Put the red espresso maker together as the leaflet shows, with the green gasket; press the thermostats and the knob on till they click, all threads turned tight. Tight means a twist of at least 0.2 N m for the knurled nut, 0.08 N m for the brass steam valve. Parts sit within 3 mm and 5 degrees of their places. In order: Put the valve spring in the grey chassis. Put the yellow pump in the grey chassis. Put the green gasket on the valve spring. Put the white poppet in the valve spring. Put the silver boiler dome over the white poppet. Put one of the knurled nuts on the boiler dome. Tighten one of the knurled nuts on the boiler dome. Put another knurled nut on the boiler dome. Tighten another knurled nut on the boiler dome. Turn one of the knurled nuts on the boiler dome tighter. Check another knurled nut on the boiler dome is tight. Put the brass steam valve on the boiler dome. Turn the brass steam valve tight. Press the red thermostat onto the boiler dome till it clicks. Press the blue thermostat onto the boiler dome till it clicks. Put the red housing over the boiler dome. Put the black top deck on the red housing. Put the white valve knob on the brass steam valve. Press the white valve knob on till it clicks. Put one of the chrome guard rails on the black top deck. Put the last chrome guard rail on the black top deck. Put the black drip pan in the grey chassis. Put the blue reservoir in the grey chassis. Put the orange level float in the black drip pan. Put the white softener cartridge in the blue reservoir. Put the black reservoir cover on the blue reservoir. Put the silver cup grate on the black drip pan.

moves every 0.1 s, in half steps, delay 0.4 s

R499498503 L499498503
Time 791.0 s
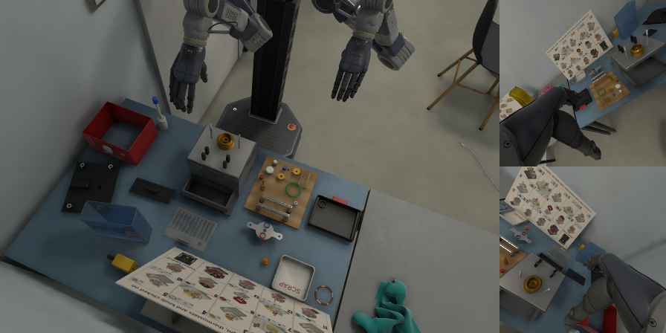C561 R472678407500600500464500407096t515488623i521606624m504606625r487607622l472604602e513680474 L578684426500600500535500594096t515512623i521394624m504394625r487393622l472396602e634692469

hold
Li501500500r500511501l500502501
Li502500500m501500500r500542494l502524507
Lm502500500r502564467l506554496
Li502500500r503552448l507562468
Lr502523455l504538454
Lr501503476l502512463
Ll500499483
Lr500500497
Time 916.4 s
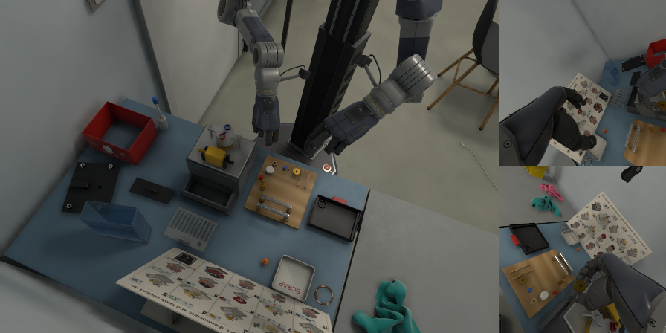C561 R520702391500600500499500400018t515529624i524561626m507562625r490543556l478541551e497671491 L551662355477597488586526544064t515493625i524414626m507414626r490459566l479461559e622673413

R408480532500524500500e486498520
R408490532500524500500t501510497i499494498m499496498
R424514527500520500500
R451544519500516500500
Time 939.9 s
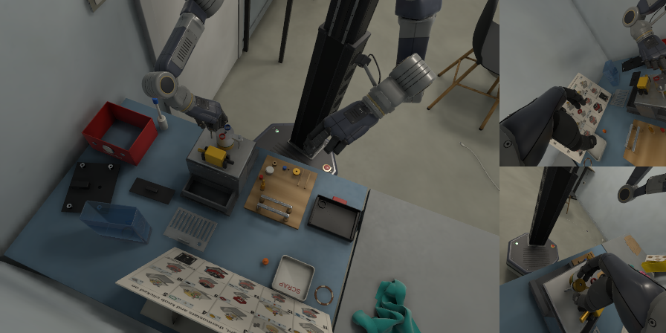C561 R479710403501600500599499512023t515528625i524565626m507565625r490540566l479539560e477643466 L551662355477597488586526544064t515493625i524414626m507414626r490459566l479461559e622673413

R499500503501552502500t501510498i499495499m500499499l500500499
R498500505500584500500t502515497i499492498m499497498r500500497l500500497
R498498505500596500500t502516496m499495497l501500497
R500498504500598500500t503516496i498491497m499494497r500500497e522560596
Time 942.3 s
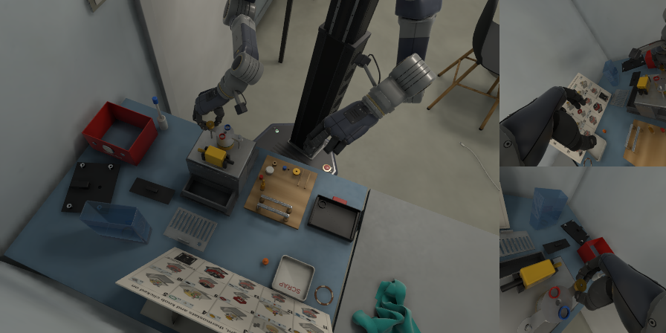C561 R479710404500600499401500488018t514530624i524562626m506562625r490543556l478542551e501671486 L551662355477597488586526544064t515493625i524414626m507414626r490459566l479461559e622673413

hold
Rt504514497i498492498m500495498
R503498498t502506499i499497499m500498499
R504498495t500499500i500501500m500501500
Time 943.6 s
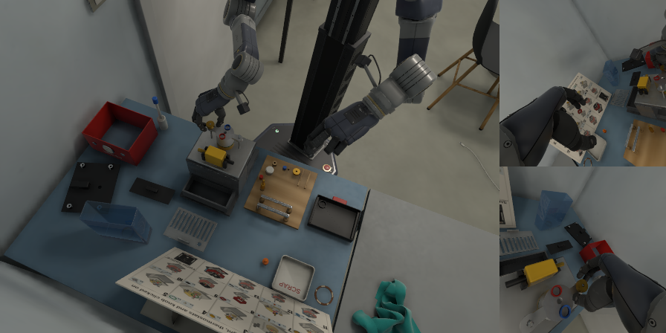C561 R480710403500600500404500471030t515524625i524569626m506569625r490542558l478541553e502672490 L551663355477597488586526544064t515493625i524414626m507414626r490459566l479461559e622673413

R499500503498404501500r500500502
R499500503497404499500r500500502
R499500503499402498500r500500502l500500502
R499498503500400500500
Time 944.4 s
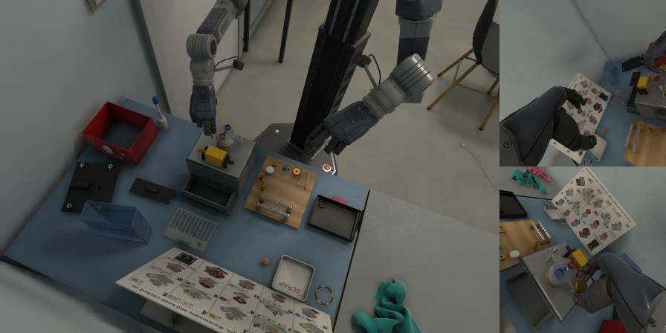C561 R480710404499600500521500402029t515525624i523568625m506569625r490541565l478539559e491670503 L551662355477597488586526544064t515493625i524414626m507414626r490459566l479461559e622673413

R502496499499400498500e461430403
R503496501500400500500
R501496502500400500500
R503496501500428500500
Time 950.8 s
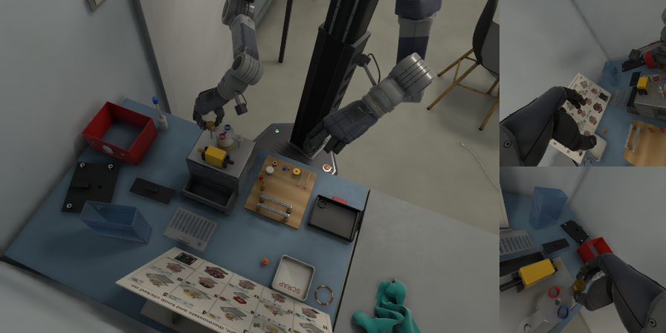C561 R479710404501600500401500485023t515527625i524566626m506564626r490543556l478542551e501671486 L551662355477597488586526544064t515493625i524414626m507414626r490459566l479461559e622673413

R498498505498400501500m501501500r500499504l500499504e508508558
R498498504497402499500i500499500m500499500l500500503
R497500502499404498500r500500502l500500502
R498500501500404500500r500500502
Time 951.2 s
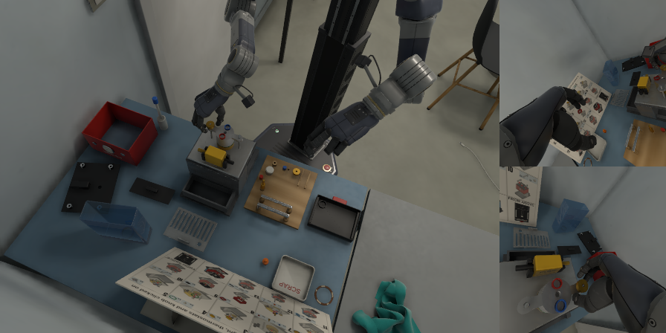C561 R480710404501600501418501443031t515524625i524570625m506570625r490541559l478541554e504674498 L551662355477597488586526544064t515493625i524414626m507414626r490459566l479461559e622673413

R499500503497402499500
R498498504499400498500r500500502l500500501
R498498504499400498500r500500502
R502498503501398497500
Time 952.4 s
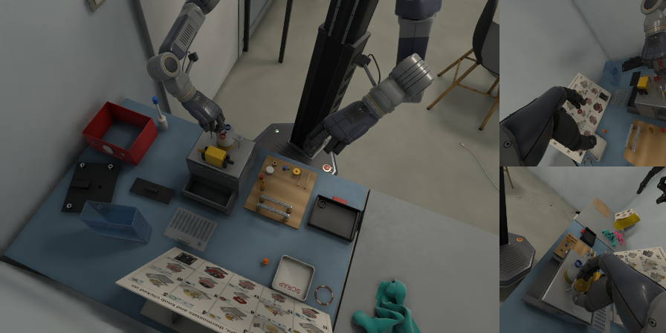C561 R479710404500600500599500486030t515525625i524569625m506569625r490540566l479539560e474648475 L551662355477597488586526544064t515493625i524414626m507414626r490459566l479461559e622673413

hold
hold
hold
Rt500506500i500496500m500496501
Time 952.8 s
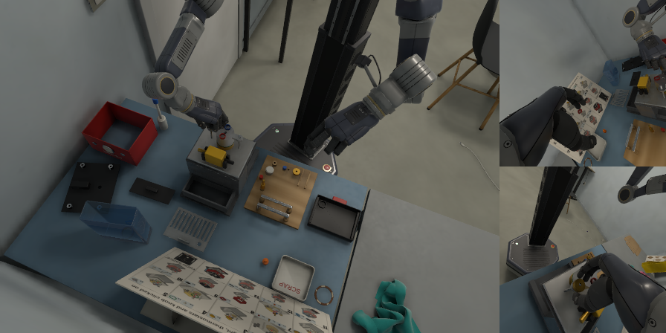C561 R480710403501600500599499513030t515525625i524569625m506569625r490540566l479539560e476643466 L551662355477597488586526544064t515493625i524414626m507414626r490459566l479461559e622673413

hold
Ri500496500m500496500
R502498503498502501500t500500499i500495500m500494500
R502498503498508501500i499500500m500494500e492498509
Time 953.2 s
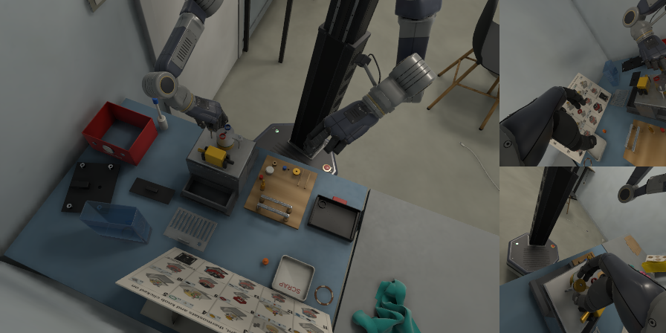C561 R479710404501600500599499513029t515525625i524569625m506569625r490540566l479539560e476643466 L551662355477597488586526544064t515493625i524414626m507414626r490459566l479461559e622673413

R500498504500520500500i500501500m500495500
R500500504500552500500t500502500i500498500m500499500
R500502504500584500500t500507499i500495499m500497498r500500499l500500499
R499500507500598500500t501513497i499492498m500495497r500500497l500500497
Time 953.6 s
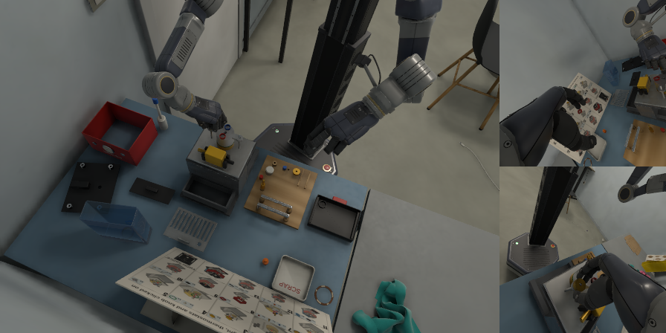C561 R480710404500600500599500511021t515527625i524564626m506563626r490540566l479539560e476643468 L551662355477597488586526544064t515493625i524414626m507414626r490459566l479461559e622673413

R501498506500600500500t502516496i499493498m499494497e519560598
R502498503500600500500t504514496m499493497r500500497l501500497
R502498503500600500500i499493498m499492497r500500497l501501497
R504498502500598500500
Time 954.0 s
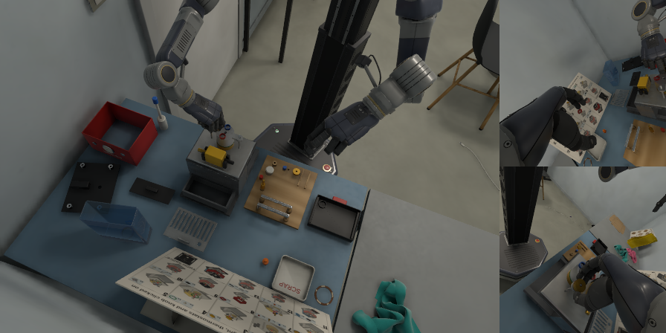C561 R479710404500600500594500465020t514528624i524563625m506562626r490540566l479539559e475653485 L551663355477597488586526544064t515493625i524414626m507414626r490459566l479461559e622673414

R504498502500598500500i498492498r500500497l500500498
R504498502498600501500r500500497l500500498
R505498502498600501500
R505498502501600502500
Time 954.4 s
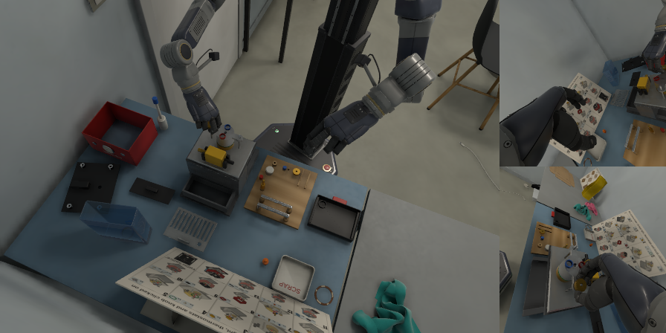C561 R479710404500600501534501406018t514529624i524563625m506561625r491540561l479540555e485666502 L551662355477597488586526544064t515493625i524414626m507414626r490459566l479461559e622673413

R505498502503600501500r499501498l500501498
R505498502501600502500e507500459
R504498500501600502500
R504498500501600502500
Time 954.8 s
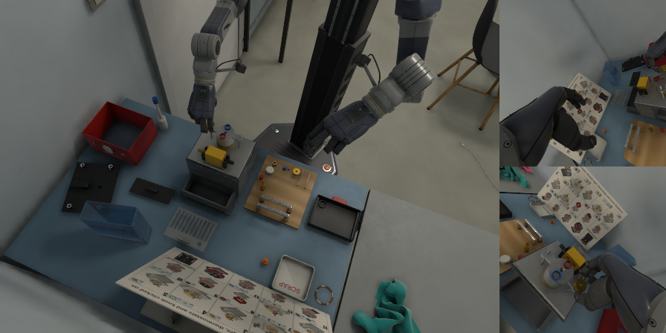C561 R479710404501600500459500409018t514529624i524563626m505561625r491540558l479540553e501674504 L551662355477597488586526544064t515493625i524414626m507414626r490459566l479461559e622673413

R506498499501592502500r500502499l500501499
R505496497501558502500
hold
hold
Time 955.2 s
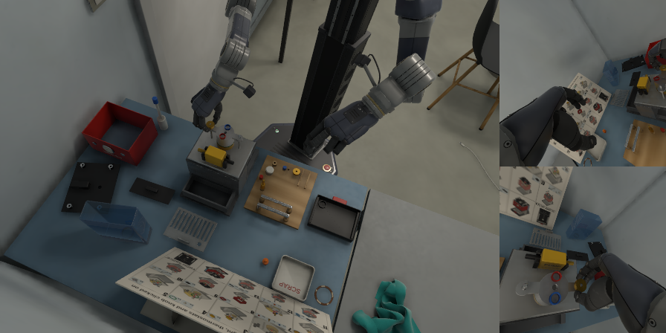C561 R479710404501600500407501462018t514529624i524563626m505561625r490541557l479541551e501673493 L551662355477597488586526544064t515493625i524414626m507414626r490459566l479461559e622673413

hold
R501498502500500500500t505514497
hold
R503498501
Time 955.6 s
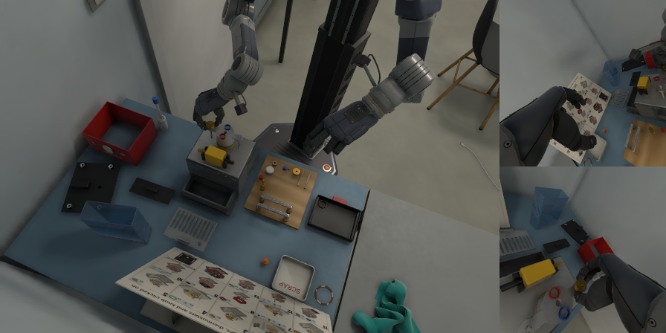C561 R479710404500600500401500488018t514529624i523563626m505562626r490543556l478542550e501671486 L551662355477597488586526544064t515493625i524414626m507414626r490459566l479461559e622673413

hold
R501498502500500500500
hold
hold
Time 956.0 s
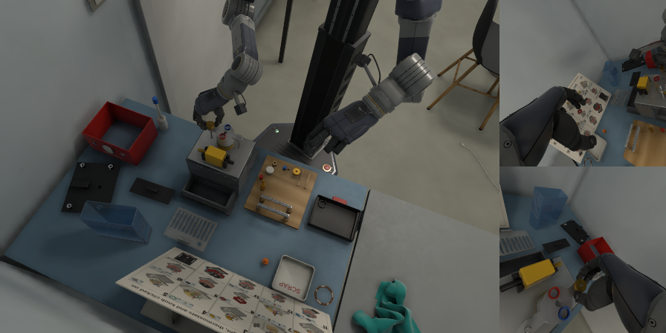C561 R479710404500600499401500488018t515529624i524563626m505561625r490543556l478542550e501671486 L551662355477597488586526544064t515493625i524414626m507414626r490459566l479461559e622673413

hold
R501498502
hold
hold
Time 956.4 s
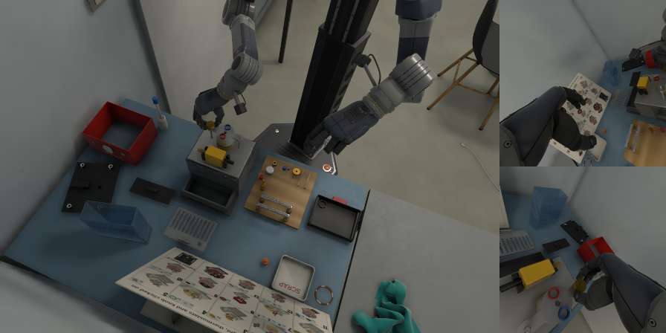C561 R479710404501600499401500488018t515529624i524563626m505561625r490543556l478542550e501671486 L551662355477597488586526544064t515493625i524414626m507414626r490459566l479461559e622673413

hold
R503498498t502511497i499494498m500495498
R505498497500498500500t501504499i500498499m500498499
Rt500499500i500501500m500501500
R503498498500498500500t501498500i500502500m500502500
R503498498500492500500t501496500i500503500m500503500
R503500501500480500500t501496500i500504500m500503499
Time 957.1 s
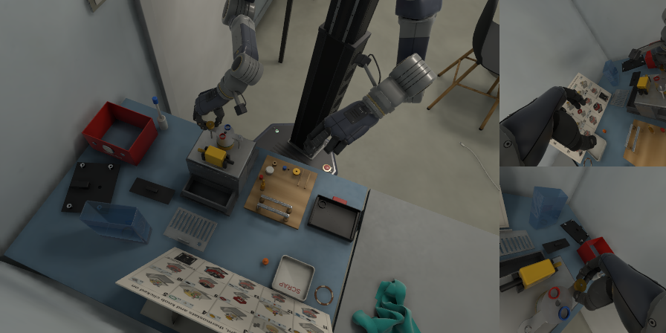C561 R479710404500600500401500487019t515529624i524563626m505562626r490543556l478542550e501671486 L551662355477597488586526544064t515493625i524414626m507414626r490459566l479461559e622673413

R502500503500448500500t500497500i500504500m500505499r500498503l500499501
R500500504500416500500t500499500m501504499r500498506l500498505
R501500506500404500500r500498506l500498504
R500498504498402501500m501500500r500500503l501499506e507508556
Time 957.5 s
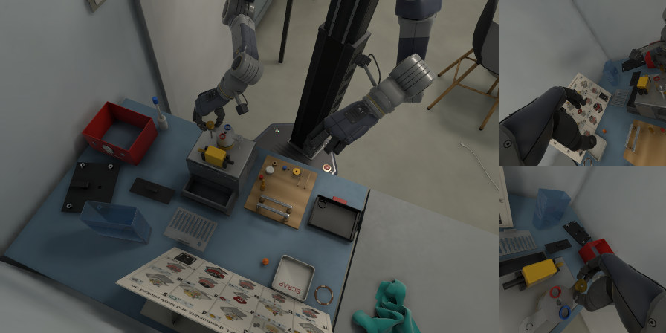C561 R480710403500600500402500480026t515525624i524566626m505566626r490543556l478542550e501671487 L551662355477597488586526544064t515493625i524414626m507414626r490459566l479461559e622673413

R498498504498402501500r500500502
R498500504499404498500r500500502l501500504
R498500501499402498500l500500502
R499498503499400498500r500500502
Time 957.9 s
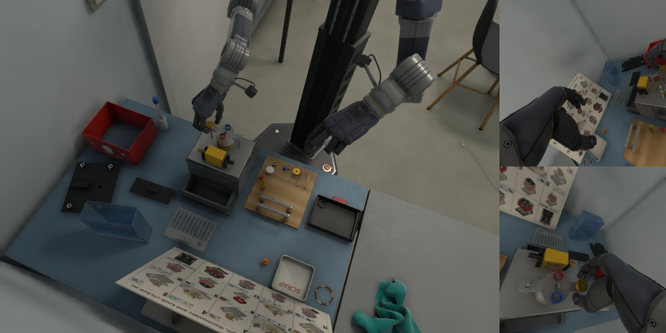C561 R480710404500600501438501422030t515524624i524569626m506570625r490540562l478539555e504675501 L551662355477596488586526544064t515493625i524414626m507414626r490459566l479461559e622673413

R498498504499400498500r500500502l500500501
R499498503499400498500r500500502
R502498503499400498500
R506500503501400497500
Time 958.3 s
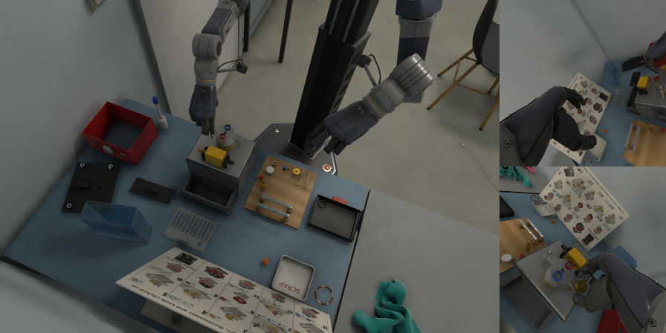C561 R480710404500600501517501402030t515524624i524569626m506569625r490540564l478539559e493670504 L551662355477597488586526544064t515493625i524414626m507414626r490459566l479461559e622673413

R501498502500400500500
R501498502500400500500
R502498499500400500500
R502498499500404500500
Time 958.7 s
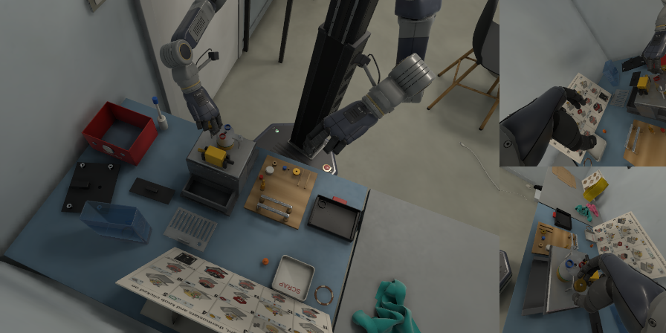C561 R479710404500600500581500441030t515524624i524569625m506569625r490540566l479539560e477658493 L551662355477597488586526544064t515493625i524414626m507414626r490459566l479461559e622673413

R501496502499438498500
R502496503
hold
hold
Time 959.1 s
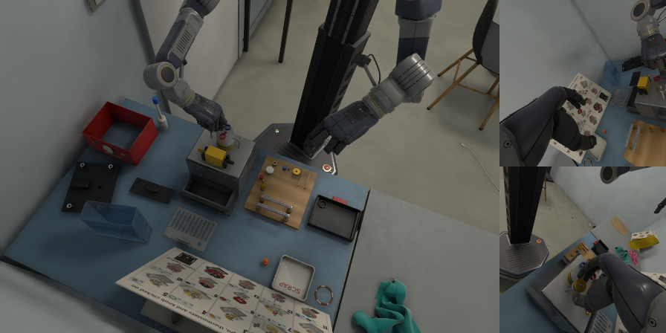C561 R479710404500600500600500504030t515524624i524569626m506569625r490540566l479539560e475645469 L551662355477597488586526544064t515493625i524414626m507414626r490459566l479461559e622673413

hold
hold
Rt500505500i500494500m500496500
R501500502
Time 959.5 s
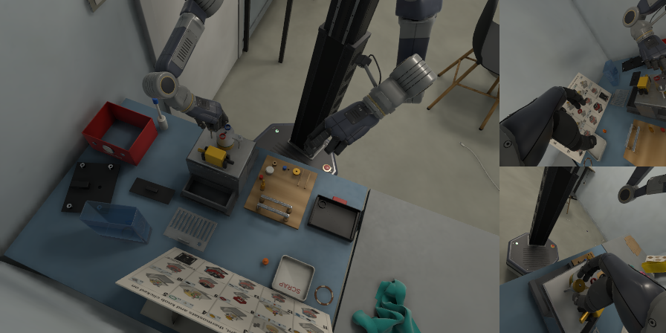C561 R480710404501600500599499513030t515524624i524569626m506569625r490540566l479539560e476643467 L551662355477596488586526544064t515493625i524414626m507414626r490459566l479461559e622673413

Rt500505500i500494500m500495500
R500498504501502502500t499500500i500499500m500495500
R500498504501508502500e494498506
R502500503500520500500m500495500e489506520
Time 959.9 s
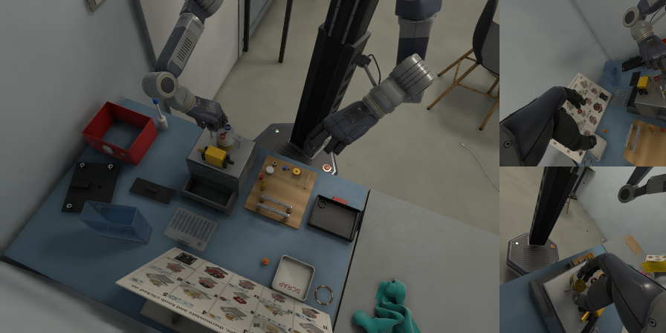C561 R479710404501600500599499513024t515527625i524565626m506566625r490540566l479539560e476643466 L551662355477597488586526544064t515493625i524414626m507414626r490459566l479461559e622673413

R500500504500552500500t501505499i500496499m500499499
R500500504500584500500t501511497i499493498m500497498r500500498l500500498
R498500505498598501500t502516495i499491497m499495497r500500497l501500497
R500498504498600501500t503516496i499493498e520560599
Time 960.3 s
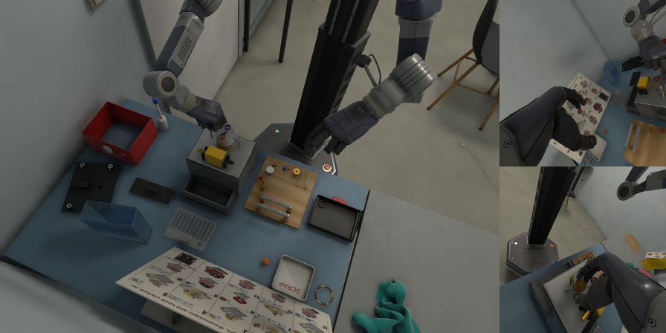C561 R480710404500600500600500505022t514527625i524565626m506562625r490540566l479539560e475644469 L551662355477597488586526544064t515493625i524414626m507414626r490459566l479461559e622673413

R502498503499600498500i499493498r500500497l501501497
R502500503499600498500t505513497i498492498m500494498r500500497
R505500504500600500500l500500498
R506500503501600502500r500500497l500500498
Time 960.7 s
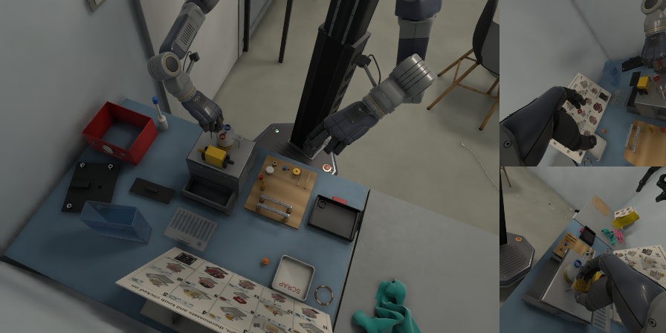C561 R479710404500600501580501440018t512530624i524563625m506562625r490540563l479539557e476656490 L551662355477597488586526544064t515493625i524414626m507414626r490459566l479461559e622673413

R505500502501600502500
R505500502500600500500t506514496r500501497l500501498
R505498502500600500500
R507498501501600502500
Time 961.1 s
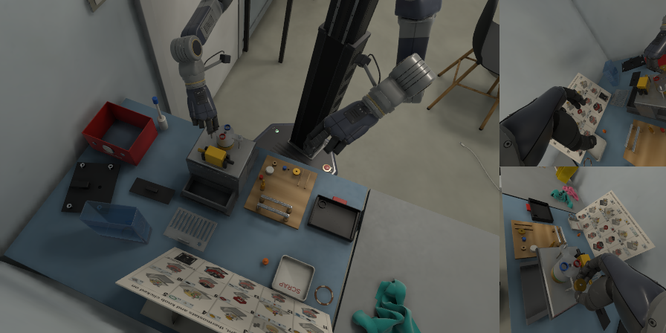C561 R479710404500600500516500401018t513530624i524563626m506562625r490540560l479540555e489668504 L551662355477597488586526544064t515493625i524414626m507414626r490459566l479461559e622673413

R506500499501600502500r500501498l500501498e509500458
R506500499501600502500
R506498499501600502500
R505498497501592502500i499491497r499502499
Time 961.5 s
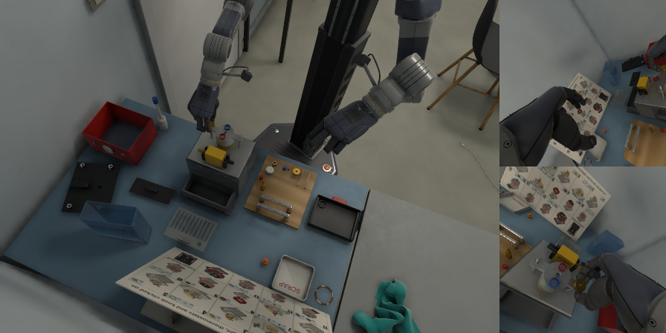C561 R479710404501600500443501418018t514530624i524563626m506561625r490541558l479541553e503675502 L551662355477597488586526544064t515493625i524414626m507414626r490459566l479461559e622673413

R505496497501558502500
hold
hold
hold
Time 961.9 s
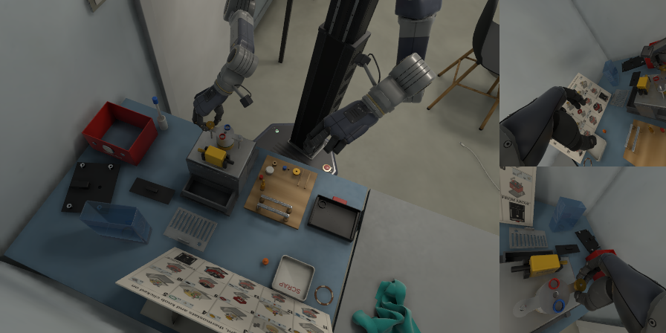C561 R479710404501600500402501479018t514530624i524563626m506561625r490542556l478542551e501672488 L551662355477597488586526544064t515493625i524414626m507414626r490459566l479461559e622673413

R501498502500500500500
hold
hold
hold
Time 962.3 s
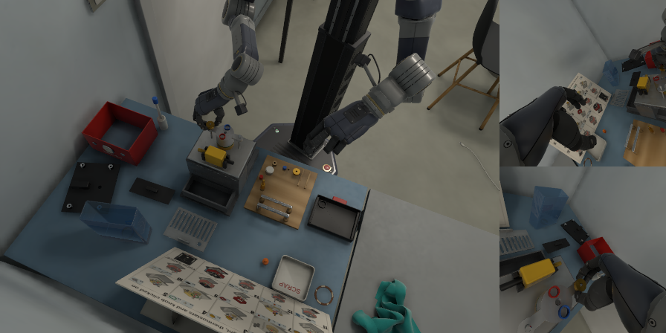C561 R479710404500600500401500487018t513530624i524563626m506562625r490543556l478542551e501671486 L551662355477597488586526544064t515493625i524414626m507414626r490459566l479461559e622673413

R501498502500500500500
hold
hold
hold
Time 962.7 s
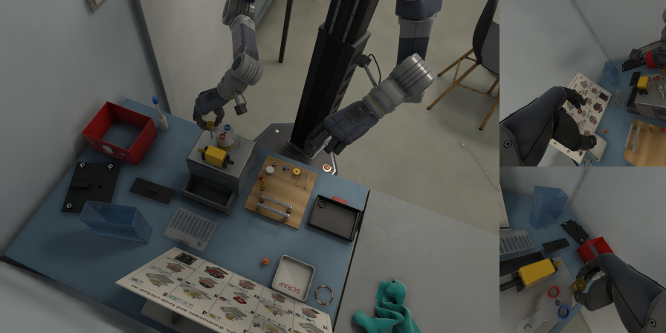C561 R479710405500600500401500488018t514530624i524563625m506561625r490543556l478542551e501671486 L551662355477597488586526544064t515493625i524414626m507414626r490459566l479461559e622673413

R501498502
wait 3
R503498498t504511497i498492498m500496498
R504498495t502504499i499497499m500499499
R504498495500498500500t500499500i500501500m500501500
